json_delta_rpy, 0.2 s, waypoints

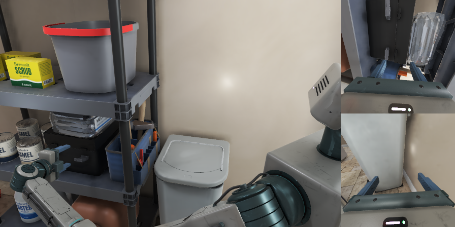R 375 -300 383, 82 50 -27, 53 -85 4, 110. L 744 534 727, 68 -69 -24, 17 -17 97, 66. Camera -180 614 1297, 78 -47 -42, -52 -85 0

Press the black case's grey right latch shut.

{"right": {"position": {"x": 0.0, "y": 0.5, "z": -28.9}, "rotation": {"roll": 0.1, "pitch": 0.0, "yaw": 0.0}}, "left": {"position": {"x": 0.3, "y": 0.8, "z": -29.2}}}
